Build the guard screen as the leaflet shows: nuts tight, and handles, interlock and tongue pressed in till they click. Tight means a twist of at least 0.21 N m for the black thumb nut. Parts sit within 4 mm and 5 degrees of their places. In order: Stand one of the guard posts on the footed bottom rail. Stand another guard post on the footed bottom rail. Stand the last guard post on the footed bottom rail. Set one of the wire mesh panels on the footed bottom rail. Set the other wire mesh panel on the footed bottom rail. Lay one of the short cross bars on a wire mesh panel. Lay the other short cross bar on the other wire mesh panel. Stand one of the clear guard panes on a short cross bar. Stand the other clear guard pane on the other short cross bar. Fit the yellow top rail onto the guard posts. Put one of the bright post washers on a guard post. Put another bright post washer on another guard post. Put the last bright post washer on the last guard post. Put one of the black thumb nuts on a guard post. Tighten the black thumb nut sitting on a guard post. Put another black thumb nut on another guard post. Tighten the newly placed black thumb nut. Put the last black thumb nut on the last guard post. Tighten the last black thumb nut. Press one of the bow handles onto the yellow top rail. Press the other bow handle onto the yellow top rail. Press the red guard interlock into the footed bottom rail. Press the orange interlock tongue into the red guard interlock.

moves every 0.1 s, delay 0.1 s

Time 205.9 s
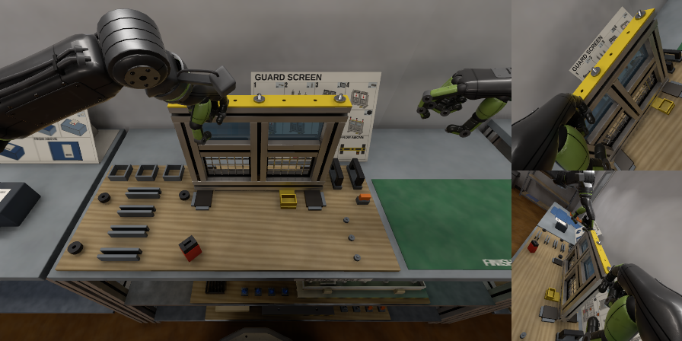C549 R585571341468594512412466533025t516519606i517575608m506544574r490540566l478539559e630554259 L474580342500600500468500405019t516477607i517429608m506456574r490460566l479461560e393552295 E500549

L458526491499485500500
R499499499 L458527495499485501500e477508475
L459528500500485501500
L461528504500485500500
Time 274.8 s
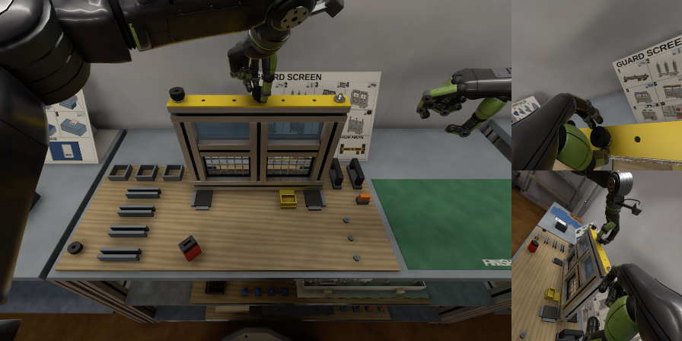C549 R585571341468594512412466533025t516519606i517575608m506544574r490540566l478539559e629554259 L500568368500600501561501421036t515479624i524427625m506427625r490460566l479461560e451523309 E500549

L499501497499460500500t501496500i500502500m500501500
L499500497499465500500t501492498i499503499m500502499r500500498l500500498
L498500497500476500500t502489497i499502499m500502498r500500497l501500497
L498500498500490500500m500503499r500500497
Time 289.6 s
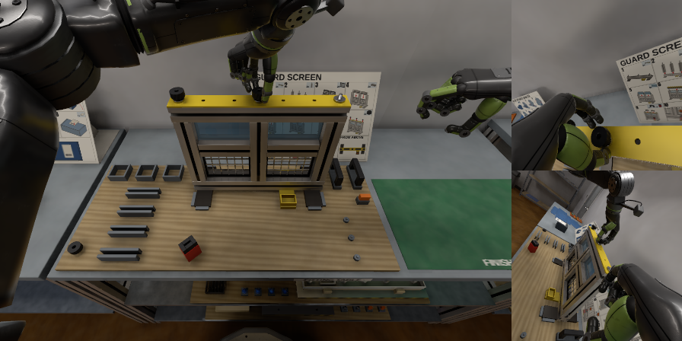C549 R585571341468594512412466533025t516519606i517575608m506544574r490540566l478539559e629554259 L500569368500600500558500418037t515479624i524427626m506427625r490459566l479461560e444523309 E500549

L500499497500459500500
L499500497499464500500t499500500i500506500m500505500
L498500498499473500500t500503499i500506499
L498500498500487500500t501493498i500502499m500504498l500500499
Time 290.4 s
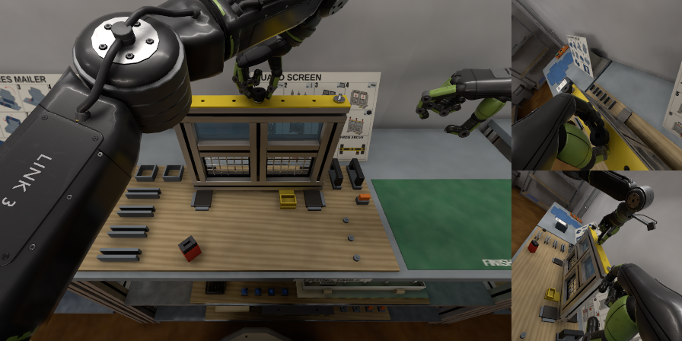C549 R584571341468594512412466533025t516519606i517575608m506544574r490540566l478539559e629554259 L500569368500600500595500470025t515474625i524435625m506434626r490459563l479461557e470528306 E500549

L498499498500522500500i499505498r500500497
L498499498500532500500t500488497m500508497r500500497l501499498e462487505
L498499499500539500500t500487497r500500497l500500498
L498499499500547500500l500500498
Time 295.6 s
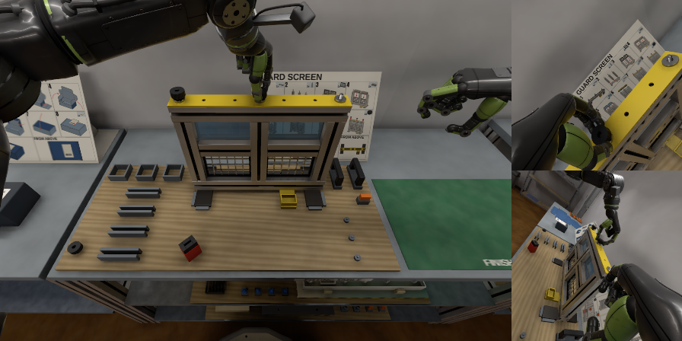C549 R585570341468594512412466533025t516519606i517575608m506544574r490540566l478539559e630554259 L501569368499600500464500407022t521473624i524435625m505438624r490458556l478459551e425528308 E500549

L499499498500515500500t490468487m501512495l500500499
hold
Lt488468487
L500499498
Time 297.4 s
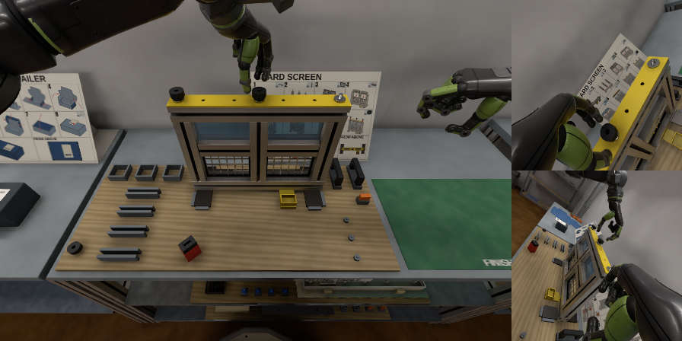C549 R585571341468594512412466533025t516519606i517575608m506544574r490540566l478539559e629554259 L496561365499600500453500412043t515482624i524425626m506424625r490459563l478460558e419526306 E500549

L453505474r500500502e456505479
L454512476499498500500r500500502l501500501e458509477
L456516477499496500500
L457518478499495500500
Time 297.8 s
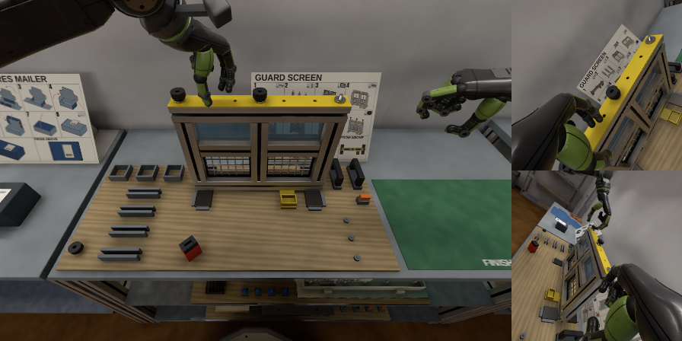C549 R585571341468594512412466533025t516519606i517575608m506544574r490540566l478539559e630554259 L478563354500600500454500411043t515482624i524424626m506424625r490460565l478461559e400529297 E500549

L456520480500495500500
L456523482500495500500
L457525483499495500500
L458526483499494500500
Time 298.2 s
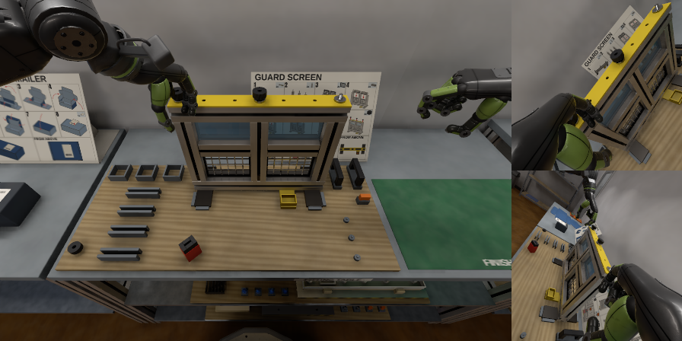C549 R585571341468594512412466533025t516519606i517575608m506544574r490540566l478539559e630554260 L457573345500600500461500408043t515482624i524424626m506424625r490460566l479461559e381538281 E500549

L458526484500494501500e475516465
L458527485500495501500e478513463
L459528484500495500500
L460528484500495500500
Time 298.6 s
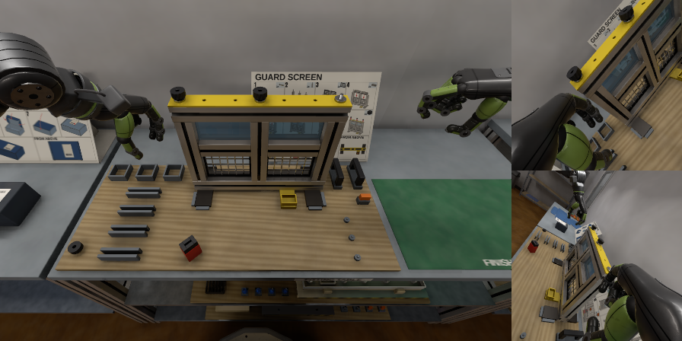C549 R585570341468594512412466533025t516519606i517575608m506544574r490540566l478539559e630554260 L439585338500600500469500405043t515482624i524424626m506424625r490460566l479461559e371544264 E500549

L460529484500495500500
L460529485500494500500
L460529484500494500500
L461529484500495500500
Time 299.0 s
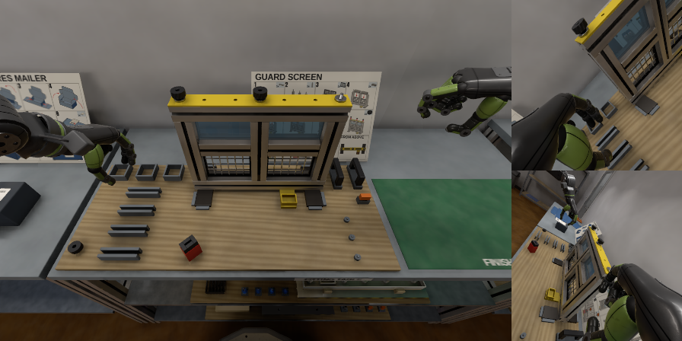C549 R585570341468594512412466533025t516519606i517575608m506544574r490540566l478539559e630554260 L422598332500600500477500403043t515482624i524424626m506424625r490460566l479461559e366551247 E500549

L461529483500495500500
L461530483500494501500
L462530484500494501500
L462530484500495500500
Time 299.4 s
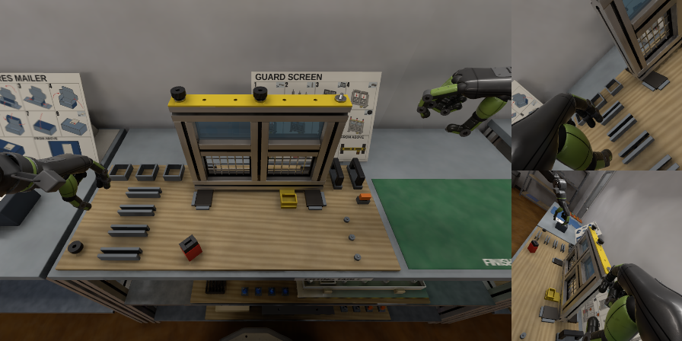C549 R585570341468594512412466533025t516519606i517575608m506544574r490540566l478539559e630554260 L405611325499600500485500401043t515482624i524424626m506424625r490460566l479461559e366553233 E500549

L462530483500495500500
L463532483500494500500
L465532484500494500500
L470530486500495500500
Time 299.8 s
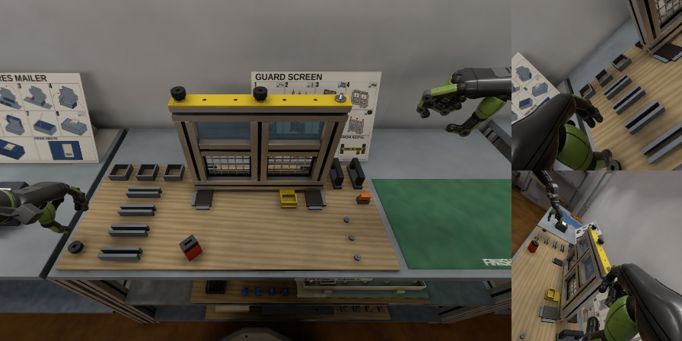C549 R585570342468594512412466533025t516519606i517575608m506544574r490540566l478539559e630554260 L389625318500600500493500400043t515482624i524424626m506424625r490460566l479461559e366552225 E500549

Re499500500 L477527489500496500500e501502495
L486524493
L493519496501498501500
L497511498
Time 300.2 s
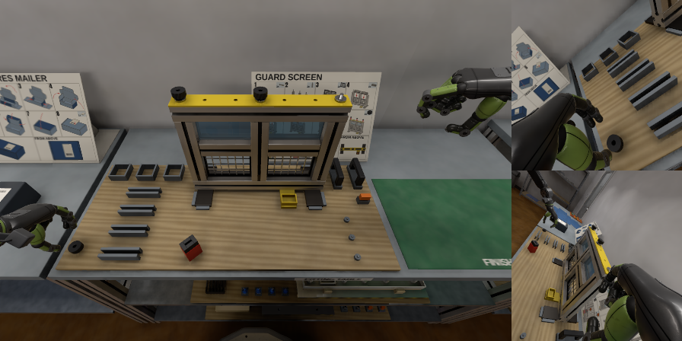C549 R585570342468594512412466533025t516519606i517575608m506544574r490540566l478539559e630554260 L381635314500600500498500400043t515482624i524424626m506424625r490460566l479461559e366553224 E500549

L500502499500500500500
hold
hold
hold
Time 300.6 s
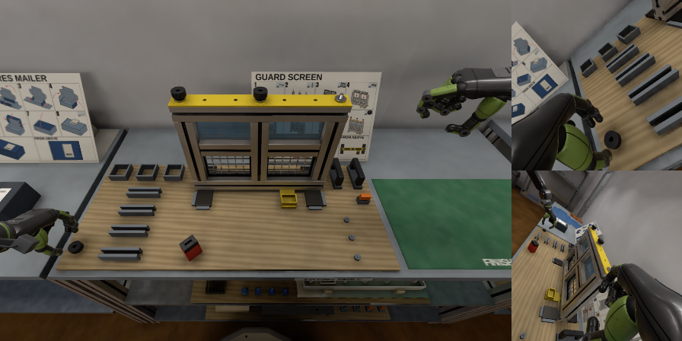C549 R585570341468594512412466533025t516519606i517575608m506544574r490540566l478539559e630554260 L381638313500600500499500400043t515482624i524424626m506424625r490460566l479461559e366553225 E500549

hold
L501499500
L501499501
hold
hold
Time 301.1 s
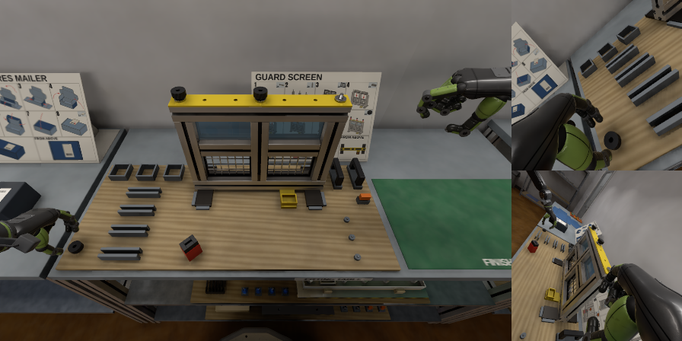C549 R585570341468594512412466533025t516519606i517575608m506544574r490540566l478539559e630554260 L381638314500600500499500400043t515482624i524424626m506424625r490460566l479461559e366553225 E500549

hold
L500510499
L500520499
L500522499
L501518499
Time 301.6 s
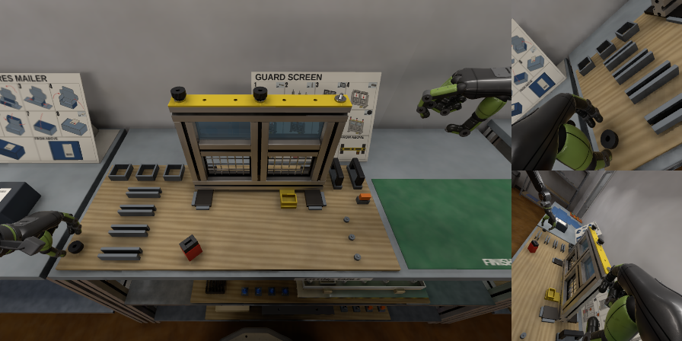C549 R585570342468594512412466533025t516519606i517575608m506544574r490540566l478539559e630554260 L381644314500600499499499400043t515482624i524424626m506424625r490460566l479461559e366553230 E500549

L501514499
L500510499
L500505499
hold
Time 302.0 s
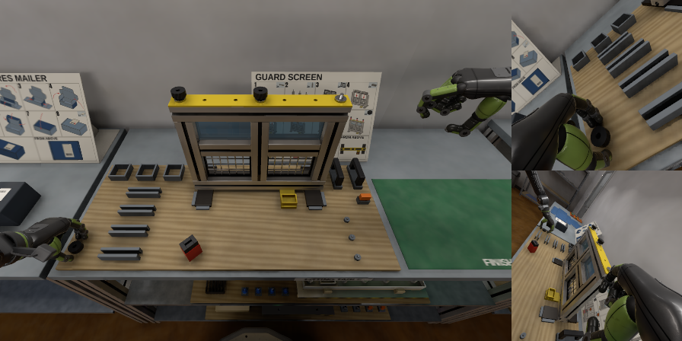C549 R585570341468594512412466533025t516519606i517575608m506544574r490540566l478539559e630554260 L381650314500600500499500400043t515482624i524425626m506425625r490460566l479461559e366554233 E500549

hold
Lt500494500i500507500m500506500
Lt500498500i500501500m500501500
Lt500493499i499504499m500503499r500500499l500500499
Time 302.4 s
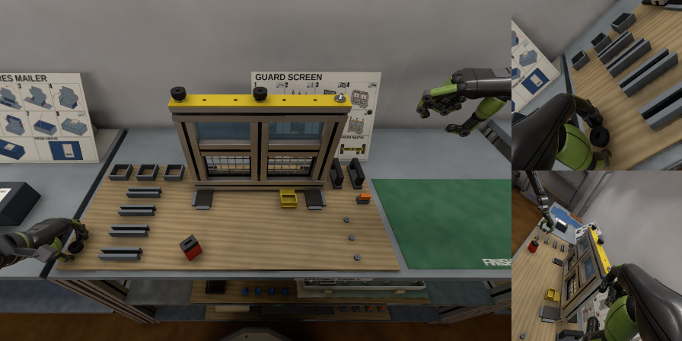C549 R585570342468594512412466533025t516519606i517575608m506544574r490540566l478539559e630554260 L381650314500600500499500400039t515480624i524426626m506427625r490460566l479461559e366554233 E500549

Lt501489498i499507498m500504498r500500497l500500497
Lt501488498i499508499m500506499
Lr500500497
Lt500493499i500504500m500504500r500500497l501499498
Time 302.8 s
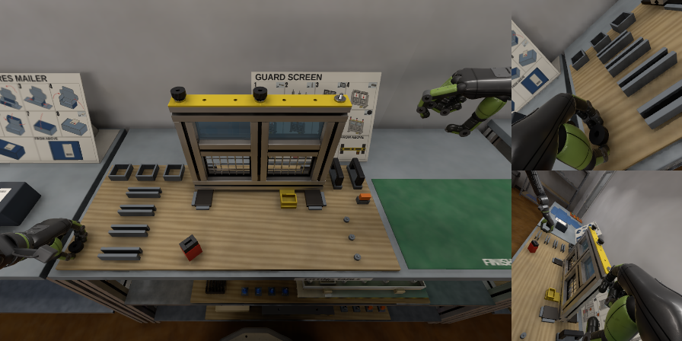C549 R585570342468594512412466533025t516519606i517575608m506544574r490540566l478539559e630554260 L381650314500600499499499400027t515473623i523432625m506431624r490460563l479461557e366554233 E500549

Lt500492498i500504499l501499498
Li500505499m500504499r500500497l500499498
L500498499t501491498r500500497l500500498
L500490499m500504499l500500498
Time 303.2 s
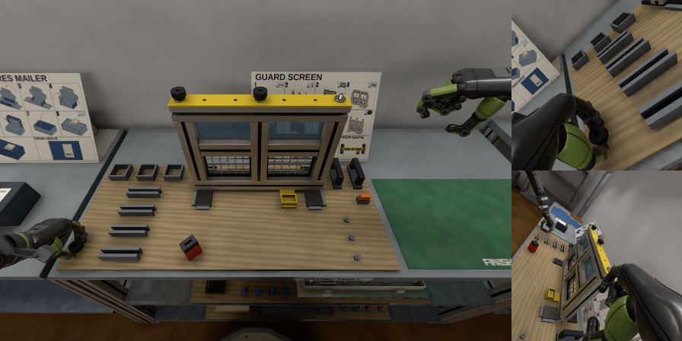C549 R585570342468594512412466533025t516519606i517575608m506544574r490540566l478539559e630554260 L381650313500600499499499400025t515473623i524432625m506432625r490460560l479459554e366554233 E500549

L503482500r500499497l500499498
L517478502
L533478504
L544481507i499505499m500505499r499499499l500499499
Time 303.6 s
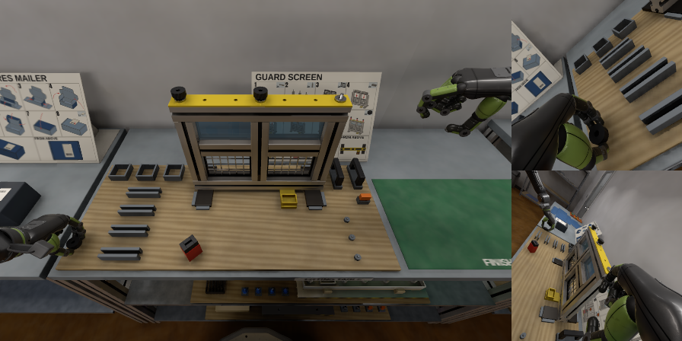C549 R585570342468594512412466533025t516519606i517575608m506544574r490540566l478539559e630554260 L386643314500600500499500400025t515473623i524432625m506432625r490459557l478459552e366553230 E500549

L549485508
L551488509
L551490509r500498499
L551492510e503501543
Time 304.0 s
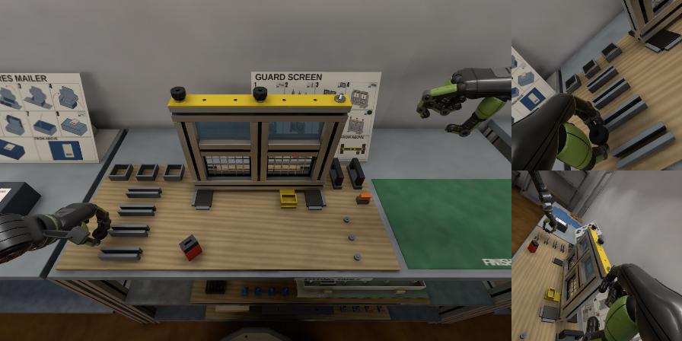C549 R585570341468594512412466533025t516519606i517575608m506544574r490540566l478539559e630554260 L407637318500600500499500400025t515473624i523433625m506432625r490458556l478458551e366554241 E500549

L551493511e508500550
L551492512e513500554
L551493512
L551495512
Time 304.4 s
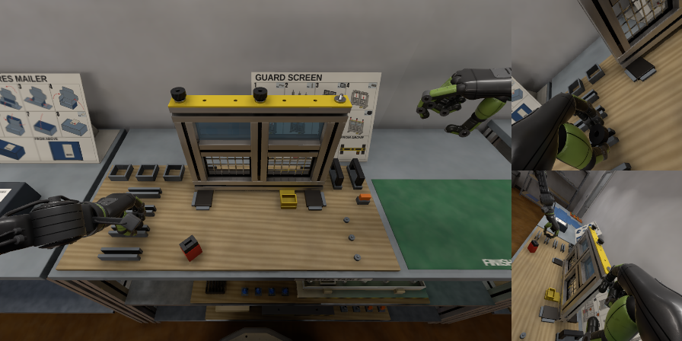C549 R585571341468594512412466533025t516519606i517575608m506544574r490540566l478539559e630554260 L426635323500600499499499400025t515473624i523433625m506432625r490457556l478458551e369555258 E500549

L551497512
L551499510e532507552
L551502506e536507549
L551505502e539509545
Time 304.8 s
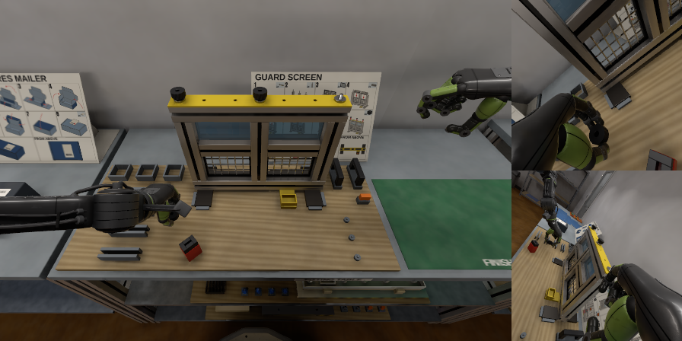C549 R585571341468594512412466533025t516519606i517575608m506544574r490540566l478539559e630554260 L451634328500600499499499400025t515473624i523433625m506432625r490457556l478458551e384558286 E500549

L551508498e543515540
L548513494e543518534
L544516492
L534518492
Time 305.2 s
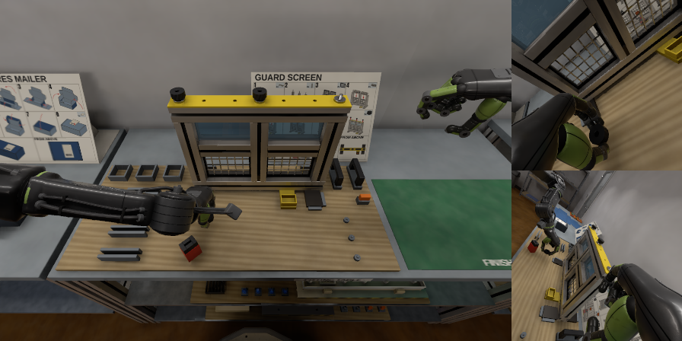C549 R585571341468594512412466533025t516519606i517575608m506544574r490540566l478539559e630554259 L472639327500600499499499400025t515473624i523433625m506432625r490457556l478458551e402565301 E500549

L523518494
L511517496
L504516497
L500513498
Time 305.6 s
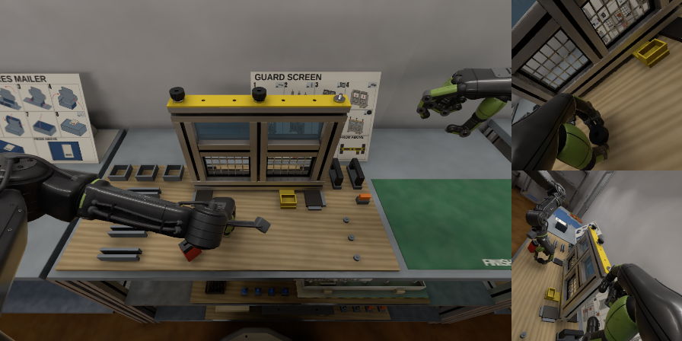C549 R585571341468594512412466533025t516519606i517575608m506544574r490540566l478539559e629554260 L481646326500600499499499400025t515473624i523433625m506432625r490457556l478458551e408571303 E500549

L499509499e503504500
Le502500501
hold
hold
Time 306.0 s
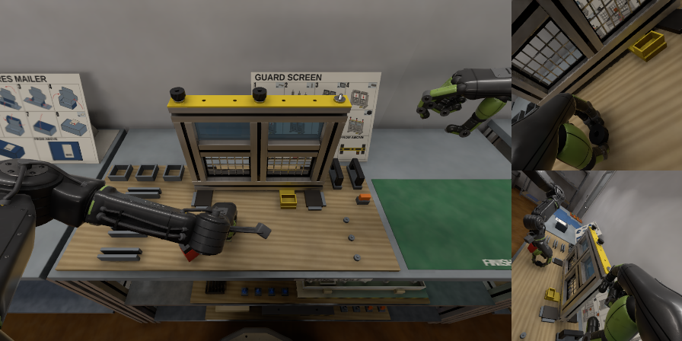C549 R585571341468594512412466533025t516519606i517575608m506544574r490540566l478539559e630554260 L481650325500600499499499400025t515473624i523433625m506432625r490457556l478458551e410573303 E500549

hold
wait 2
L498500499
hold
hold
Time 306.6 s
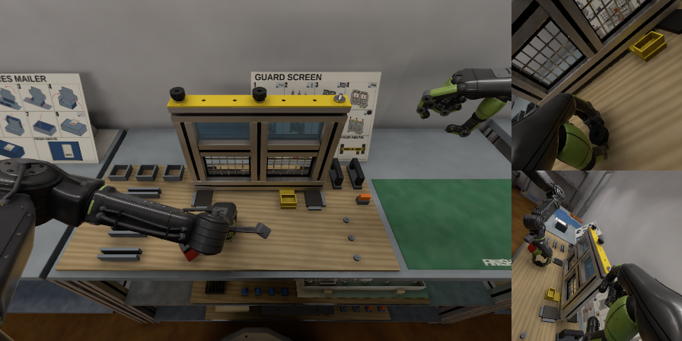C549 R585571341468594512412466533025t516519606i517575608m506544574r490540566l478539559e630554260 L481650325500600499498499400025t515473624i523433625m506432625r490457556l478458551e409573303 E500549

hold
Rt500500501i500501502m500500501
Rt501496508i500507510m499501512 Li499505499m500505498
Rt503486516i502519516m499514535
Rt499475515i504524513m499537546
Rt499474508i505521505m501557536
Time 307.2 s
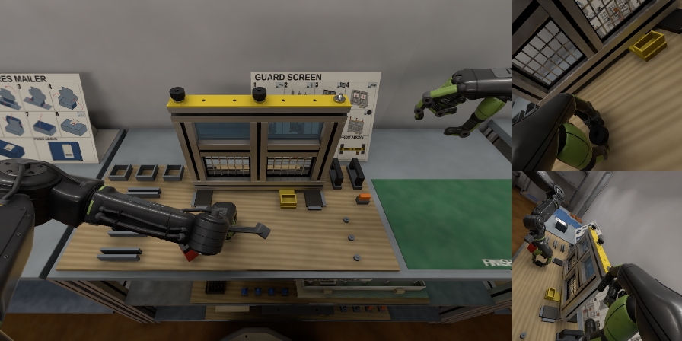C549 R585571341468594512412466533044t518510619i517590622m505549600r490540566l478539559e630554260 L481650325500600499498499400025t516473624i523433625m506433625r490457556l478458551e409573303 E500549

Rt498483501i504509501m501543515
Rt499493499i504504500m501527502
Rt499498499m501511499
Ri501501500
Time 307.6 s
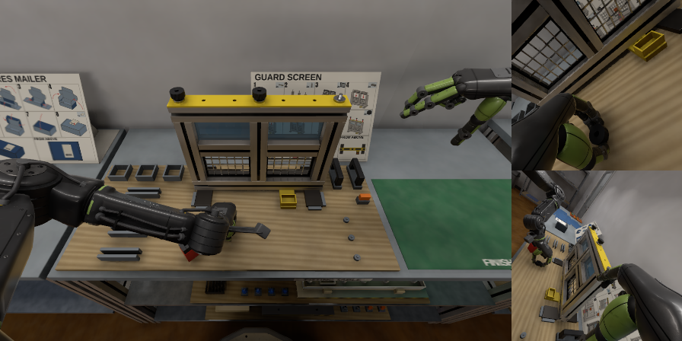C549 R585571341468594512412466533096t516489623i523605625m506602625r490540566l478539559e630554260 L481650325500600499498499400025t516473624i523433625m506433625r490457556l478458551e409573303 E500549

hold
Rm500501500
hold
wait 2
R485507497499503499500t500514502i500489501m500491500 Lt500494499i500503499m500503499
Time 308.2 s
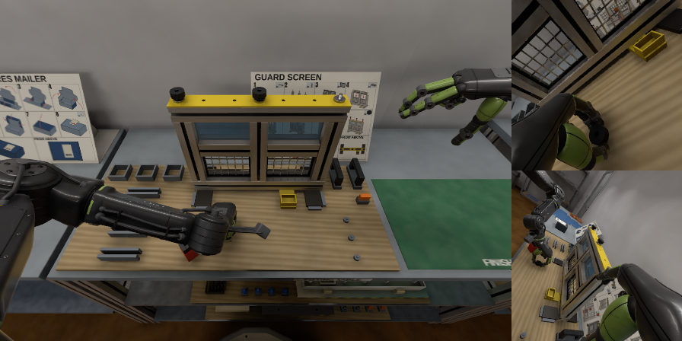C549 R585571341468594512412466533096t515488623i524606624m507606625r490540566l478539559e630554260 L481650325500600499498499400025t516473624i523433625m506433625r490457556l478458551e409573303 E500549

R470515495498506498500t500518502i500486501m500488500 Lt500499500i500501500m500501500
R459521493498508497500t500516501i500487500m500488500 Lt500501500i500498500m500498500
R455523492498509497500t499511500i500489500m500488500 Lt500503500i500496500m500496500
R453525492497510497500t499512500i500488500m500488500 Lt500506500i500493500m500493500r500501501l500500501
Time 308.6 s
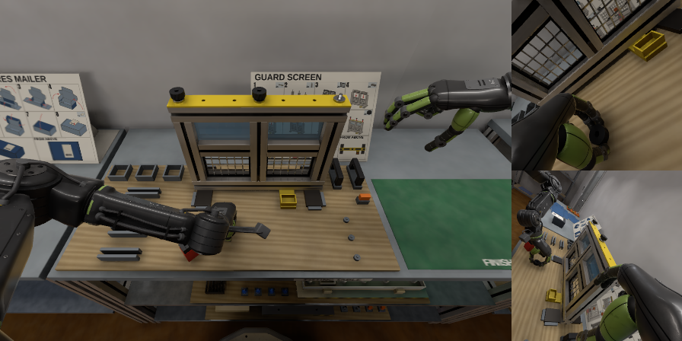C549 R574577340471595512414469540074t516504625i523592625m507595625r490540566l478539559e630555257 L481650325500600499499499400027t516474624i524432625m506432625r490457556l478458551e409573303 E500549

R452525492497510497500t500508500i500488500m500488500e498501507 Lt500508500i500494500m500494500r500502504l500502503
R452525493497510497500t500505500i500495500m500489500 Lt499509500i500495500r500501503l501503505
R453524493497510497500t500503500i500495500m500495500 L500497499i500496500r500502506l500501503
R452525492497510497500m500496500 L499485499t500501501i500497501r500501504l500500502
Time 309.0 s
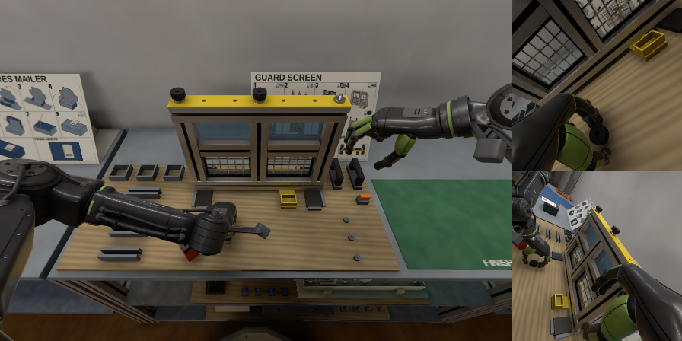C549 R555589337478597511420476554050t515515625i523579625m507580625r490540566l478539559e629556260 L481651325500600499499499400041t515481624i523426625m506425625r490458559l478460554e409573303 E500549

R452525492498510497500t500499500i500499500m500499500 L498470500501502499500i500499501r500500504l500500502
R453525492498510497500t501504499i500498499m500496499r500500499l501500499 L489461501503508498500i500501500r500500502e478473494
R453524493497510497500t500500499i500499500m499500500r500500501l501500500 L481458503504513498500t500499500r500500502e465466486
R453524493497510497500t500505500i500497500m500498500r500500499 L474459504504516497500r500500502l501500502e457465475
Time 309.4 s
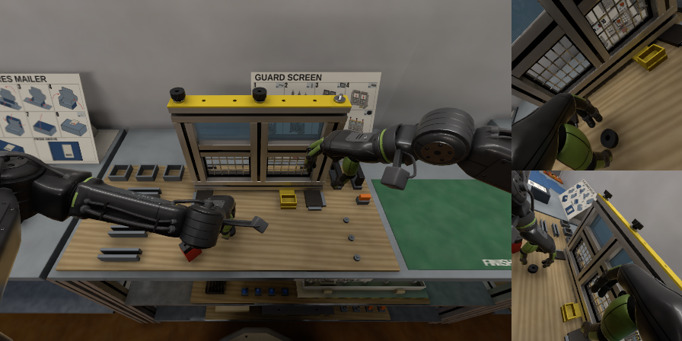C549 R535600334484598509427482566045t515516624i523576625m507576625r490540566l479539559e624560272 L480640326501600501493501400044t515483625i524423626m506425625r490459564l478460557e404567302 E500549

R452524493498510497500t500500501i500501500m500500501r500500501l500500501 L471461505504517497500r500500502
R453525493498510497500i500501500 L469462505504517497500
R454525493498511496500t500499500m500501500e454522538 L468463506504516497500l500501501
R454526493497511496500 L468463506504516497500
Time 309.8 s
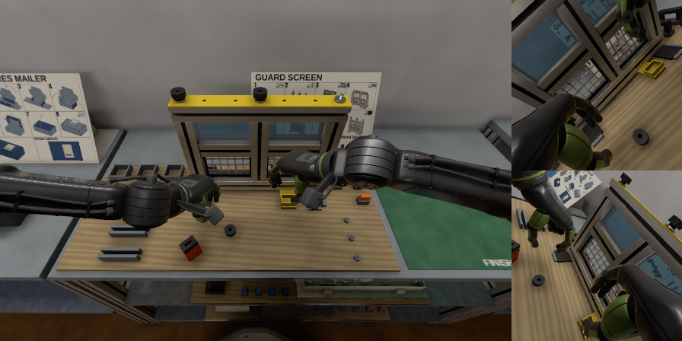C549 R513613331491599506438489578042t515518625i523576625m506575626r490540566l479539560e605572294 L467621329507599507467509406043t515482625i523424625m506425625r490459566l479460559e382550283 E500549

R454526493497510497500 L469463506503517497500
R456526493498510497500 L469464506503516497500
R459527494498509497500 L471465506504516497500
R466526495498508498500 L472466506504516498500
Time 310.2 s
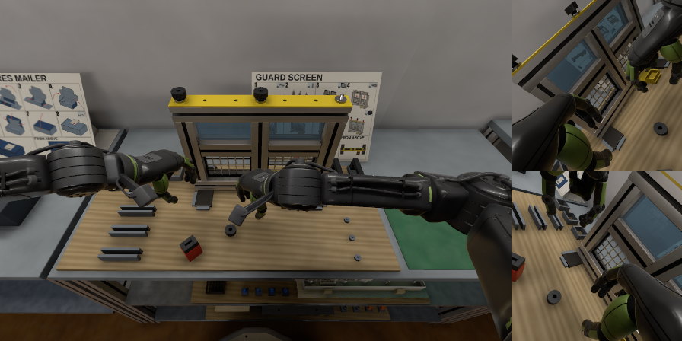C549 R493625328497600503451496587043t515518624i523576625m506576625r490540566l479539560e582583303 L454606332514599510446516417043t515482625i524424625m506425625r490459566l478461560e372544264 E500549

R474524495498507498500e465514505 L474467506504515498500
R484522496499505498500 L474466505504515498500
R492521498499504499500 L472465505504516498500
R497515499 L471463506504517497500
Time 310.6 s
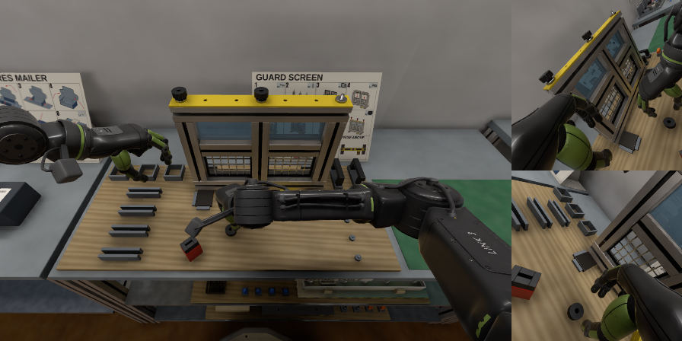C549 R484634327500600501458500591043t515518624i523576625m506576625r490540566l479539560e572587304 L443593335519597513432522430043t515482625i524424625m506425625r490459566l478461560e369544256 E500549

L471463506504517497500
L470464506504517497500
L470465506504517497500
R501499499 L473474505504516497500
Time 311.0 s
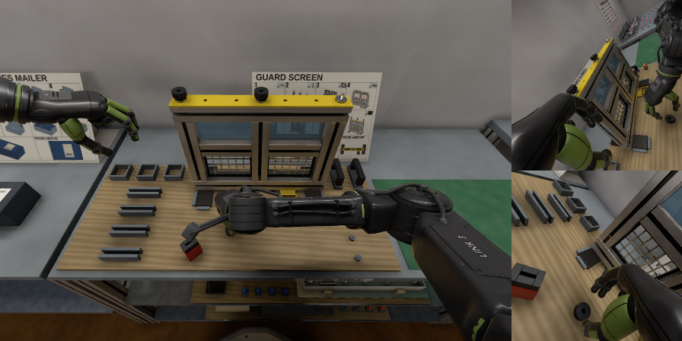C549 R483638327500600500460500592043t515518624i523576625m506576625r490540566l479539560e570589304 L429578339526596513419529449043t515482625i524424625m506425625r490459566l478461560e369545253 E500549

L477488504503513498500
L485498503502509499500
hold
hold
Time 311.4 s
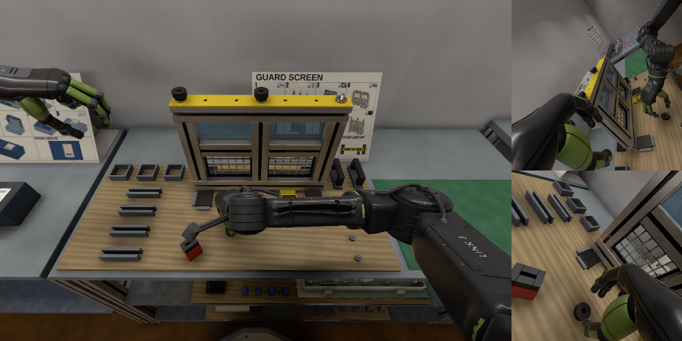C549 R483638327500600500460500592043t515518624i523576625m506576625r490540566l479539560e570589303 L419572341533594512412535468043t515482625i523424625m506425625r490459566l478461560e370544258 E500549

hold
hold
L501499499
hold
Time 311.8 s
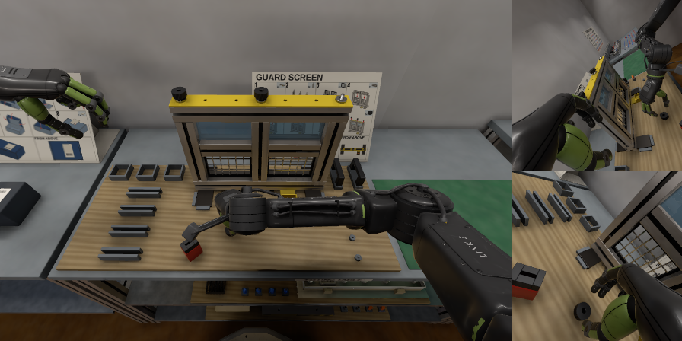C549 R483638327500600500460500592043t515518624i523576625m506576625r490540566l479539560e570589303 L419572341532594512412534468043t515482625i524424625m506425625r490459566l478461560e370544258 E500549

R501499500 L502499499
hold
L502499499
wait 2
R502510500
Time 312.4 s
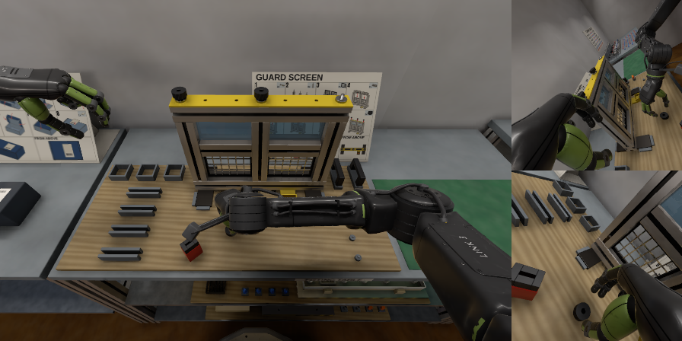C549 R483638327500600500460500592043t515518624i523576625m506576625r490540566l479539560e570589303 L419572341532594512412534468043t515482625i524424625m506425625r490459566l478461560e370544258 E500549

R502520500
R502522500
R501518500
R501514499
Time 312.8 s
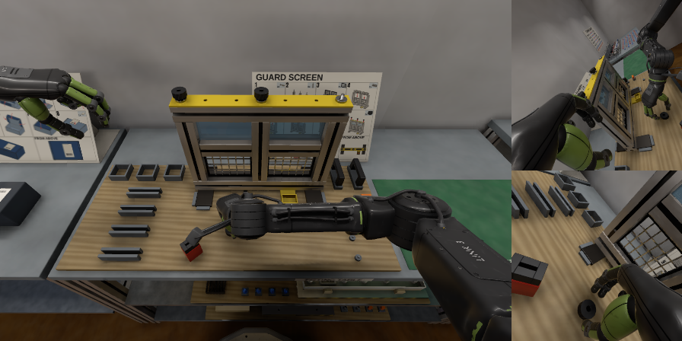C549 R483646327500600500460500592043t515518624i523576625m506576625r490540566l479539560e571593301 L419572341532594512412534468043t515482625i524424625m506425625r490459566l478461560e370544258 E500549

R501511498e497502499
Re497500501
R500500500
hold
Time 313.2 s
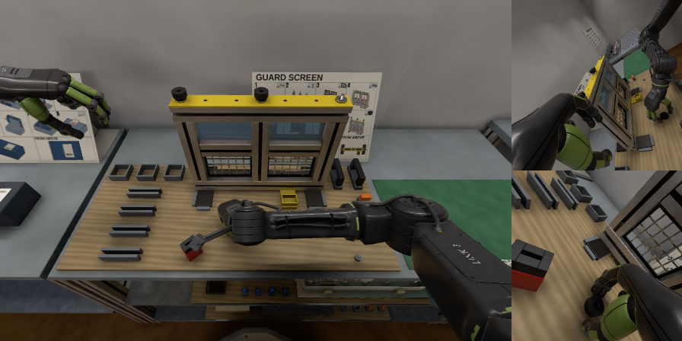C549 R483650327500600500460500592043t515518624i523576625m506576625r490540566l479539560e570594301 L419572341532594512412534468043t515482625i524424625m506425625r490459566l478461560e370544258 E500549

R501499499t500512500i500489500m500488500
hold
Rt500502500i500499500m500499500
Rt500507498i500499499m500499499r500500498l500500499
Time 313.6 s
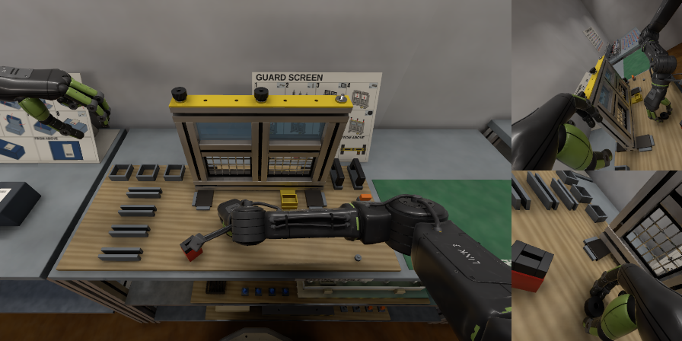C549 R483650327500600500460500592028t515524625i524568625m506568626r490540566l479539560e570594301 L419572341532594512412534468043t515482625i524424625m506425625r490459566l478461560e370544258 E500549

Rt501511497i499496499m500496498r500500497l500500497
Rt501513497i499493499m500494498r500500497l501500497
Rt501510498r500500497
Rr500500497l501501497
